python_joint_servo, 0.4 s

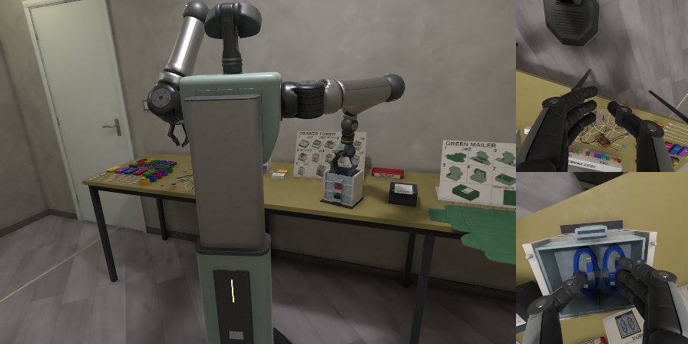R joints 99 64 -119 93 -64 5 61, 518 -422 148, 5 8 -100, 52 85 10, 47, tips 0 -33 144, 23 31 146, 0 32 147, -23 32 147. L joints 153 -16 146 133 31 27 80, 398 331 335, 1 1 -100, -1 100 1, 15, tips 0 17 144, 23 -15 146, 0 -16 146, -23 -15 146. Torso joints 831. Base. Camera -966 -206 659, 94 13 -32, 12 -99 -4
right.servo_j([1.727, 1.111, -2.078, 1.627, -1.112, 0.091, 1.058])
right.gripper.move(0.047)
right.move_thumb(0.000, -0.033, 0.144)
right.move_index(0.023, 0.031, 0.146)
right.move_middle(0.000, 0.032, 0.147)
right.move_ring(-0.023, 0.032, 0.147)
left.servo_j([2.670, -0.278, 2.553, 2.320, 0.533, 0.471, 1.395])
left.gripper.move(0.015)
left.move_thumb(0.000, 0.017, 0.144)
left.move_index(0.023, -0.015, 0.146)
left.move_middle(0.000, -0.016, 0.146)
left.move_ring(-0.023, -0.015, 0.146)
torso.move(0.831)
base.move(0.000, 0.000, 0.000)

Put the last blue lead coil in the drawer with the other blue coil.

right.servo_j([1.730, 1.138, -2.080, 1.630, -1.116, 0.091, 1.034])
right.move_thumb(0.000, -0.034, 0.145)
right.move_middle(0.000, 0.031, 0.147)
left.gripper.move(0.016)
left.move_thumb(0.000, 0.018, 0.144)
left.move_ring(-0.023, -0.016, 0.146)
